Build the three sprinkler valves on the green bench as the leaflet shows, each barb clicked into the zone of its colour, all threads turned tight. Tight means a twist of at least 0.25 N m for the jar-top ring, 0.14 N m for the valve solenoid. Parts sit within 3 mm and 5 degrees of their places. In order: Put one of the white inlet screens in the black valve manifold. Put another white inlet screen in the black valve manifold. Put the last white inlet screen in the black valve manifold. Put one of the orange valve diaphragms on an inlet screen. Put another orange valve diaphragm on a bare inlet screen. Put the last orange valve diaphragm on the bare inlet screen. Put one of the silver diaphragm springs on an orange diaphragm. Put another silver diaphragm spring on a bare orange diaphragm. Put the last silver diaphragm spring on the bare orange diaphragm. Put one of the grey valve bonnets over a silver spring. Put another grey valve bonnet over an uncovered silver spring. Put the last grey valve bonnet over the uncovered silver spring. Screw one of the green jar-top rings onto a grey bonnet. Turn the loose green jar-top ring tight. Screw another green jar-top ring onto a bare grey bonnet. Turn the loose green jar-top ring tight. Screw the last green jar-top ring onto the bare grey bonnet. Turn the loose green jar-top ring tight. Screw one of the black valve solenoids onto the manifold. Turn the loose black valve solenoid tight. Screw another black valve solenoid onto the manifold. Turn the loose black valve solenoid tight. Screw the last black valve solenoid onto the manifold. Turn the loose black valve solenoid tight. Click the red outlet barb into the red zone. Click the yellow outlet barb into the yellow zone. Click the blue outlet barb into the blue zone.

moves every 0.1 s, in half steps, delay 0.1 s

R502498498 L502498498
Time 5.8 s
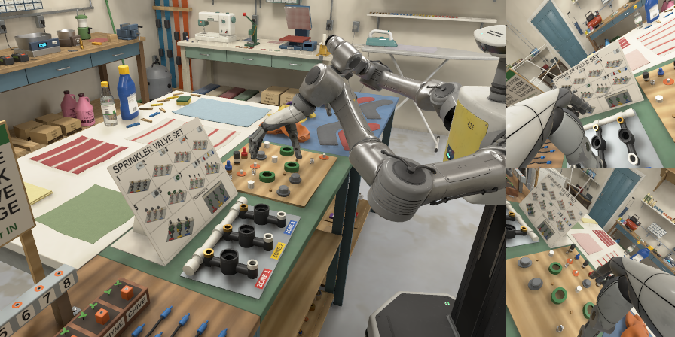C527 R559627604500600500400500508104t509490633i525612635m507613635r489613631e633608667 L519620500500600500600500492104t509510633i525388635m507387635r489387631e577602421

R502492498 L502492498
R502480498e496484498 L502480498e498484502
R504464498e498466498 L504464498e500466500
R504452498e496458498 L504452498e498456502
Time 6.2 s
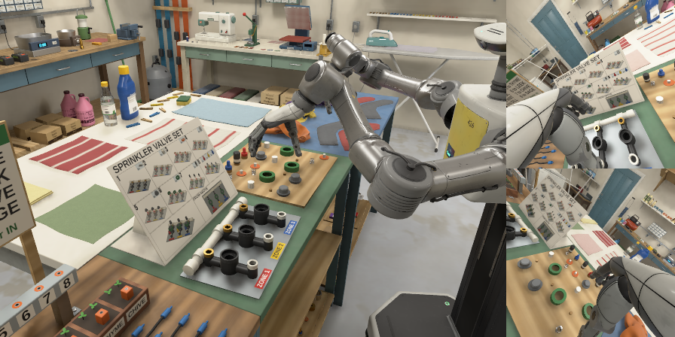C527 R559624604500600500400500508104t509490633i525612635m507613635r489613631e633606667 L519617500500600500600500492104t509510633i525388635m507387635r489387631e577601421

R504444498e494456496 L504446498e498454504
R502444498e494454496 L502444500e498452504
R502456498e494462498 L502456498e498462504
R502466498e496470498 L502468498e498472502
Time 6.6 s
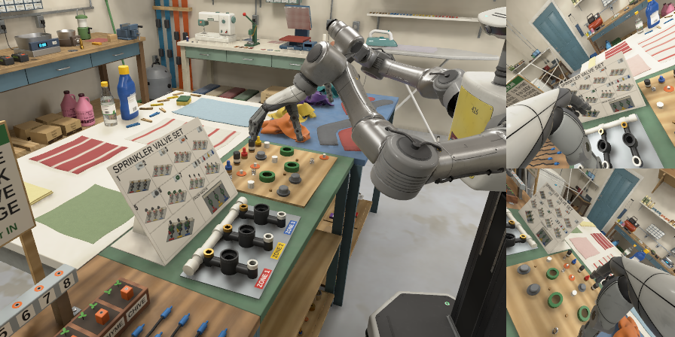C527 R559612604500600500400500508104t509490633i525612635m507613635r489613631e633595667 L519605501500600500600500492104t509510633i525388635m507387635r489387631e577590421

R502466498e498468498 L502468498e498468500
R502472498e500470500 L502472498e500468500
L504486498
hold
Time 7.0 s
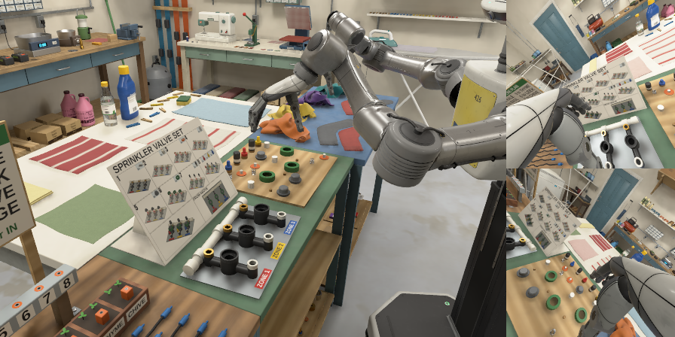C527 R559606604500600500400500508104t509490633i525612635m507613635r489613631e633588667 L519599500500600500600500492104t509510633i525388635m507387635r489387631e577582421

hold
hold
hold
hold
B503504501
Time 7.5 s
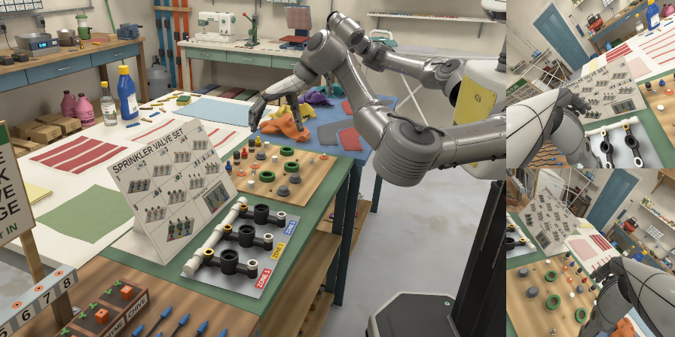C527 R559607604500600500400500508104t509490633i525612635m507613635r489613631e633588667 L519600501500600500600500492104t509510633i525388635m507387635r489387631e577582421

R502496498 B507512502
B512520503
B516527505
B520535507
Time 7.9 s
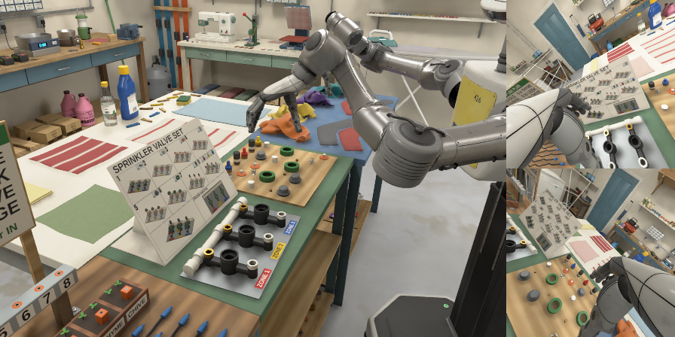C527 R556606599500600499400500507104t509490633i525612635m507613635r489613631e628588662 L517599496500600499600500493104t509510633i525388635m507387635r489387631e574582416

B524542507
B528547508
B530551509
B532555510
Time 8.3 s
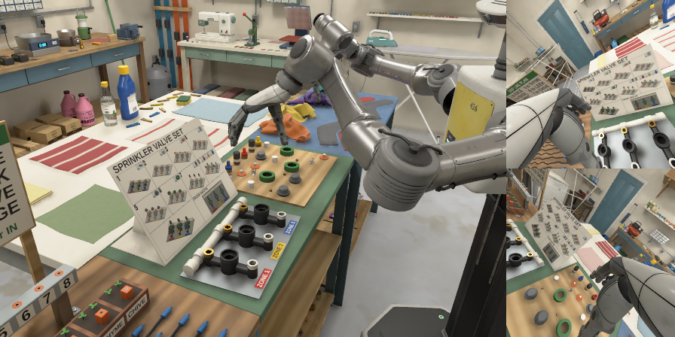C527 R542606579500600500400500505104t509490633i525612635m507613635r489613631e614588644 L505599474500600500600500495104t509510633i525388635m507387635r489387631e565582396

B534557510
B535558511
B534558511
B533557510
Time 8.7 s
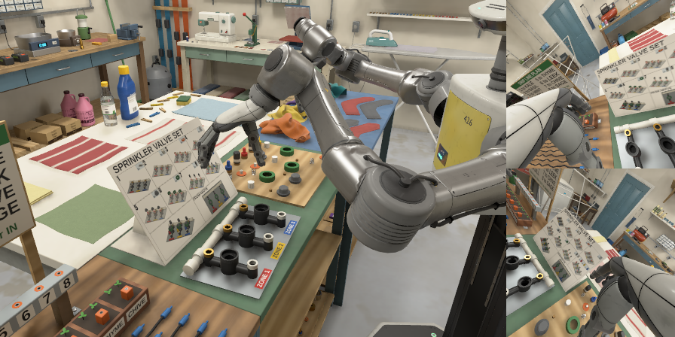C527 R521606546500600500400500501104t509490633i525612635m507613635r489613631e588588611 L488600440500600500600500499104t509510633i525388635m507387635r489387631e549582361

B532554510
B530551509
B527546508
B523540507
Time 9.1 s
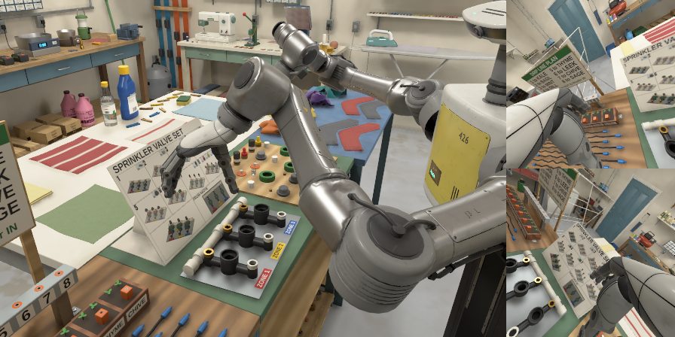C527 R507606522500600500400500499104t509490633i525612635m507613635r489613631e575587592 L477599415500600500600500501104t509510633i525388635m507387635r489387631e541582342

B520533506
B516526505
B511518504
B506510502
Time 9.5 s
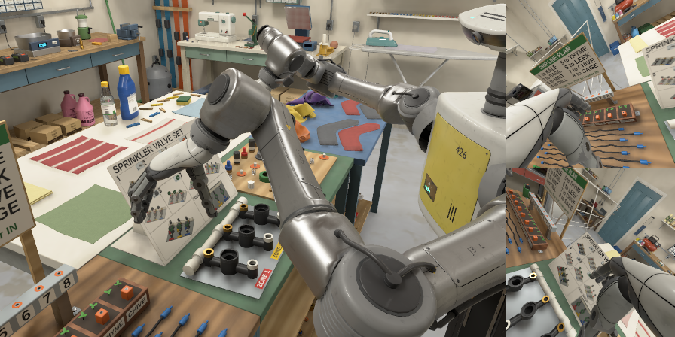C527 R497606503500600500400500497104t509490633i525612635m507613635r489613631e564587575 L468600396500600500600500503104t509510633i525388635m507387635r489387631e534582324

hold
hold
hold
hold
